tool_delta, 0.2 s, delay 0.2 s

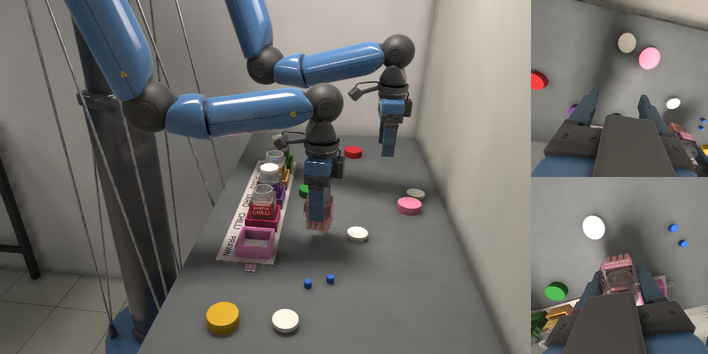R 103 452 748, 1 100 0, -31 0 -95, 60. L 288 399 946, 0 100 0, -16 0 -99, 72. Base. Camera 541, -1 45 89, 100 2 0

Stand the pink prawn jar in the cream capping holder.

R437561474500499490495 L499500500500500500500 B500500500
